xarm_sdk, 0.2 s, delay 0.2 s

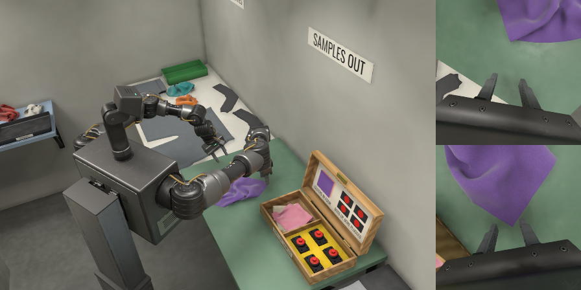R 659 -167 45, 9 -1 -100, 57 82 4, 46. L 632 72 101, 26 -21 -94, -90 30 -31, 46. Base. Camera -523 -954 1376, 59 53 -61, 61 -79 -9
right.set_servo_cartesian([659.2, -166.6, 45.1, 177.5, 4.2, 144.9])
right.set_gripper_position(354)
left.set_servo_cartesian([632.0, 72.1, 101.3, -161.7, -6.5, -110.3])
left.set_gripper_position(358)
base.move(0.0, 0.0, 0.0)

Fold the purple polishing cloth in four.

right.set_servo_cartesian([669.2, -166.6, 21.2, 179.7, 0.5, 143.1])
left.set_servo_cartesian([632.1, 72.3, 101.0, -161.7, -6.5, -110.3])
base.move(-0.1, 0.0, 0.0)
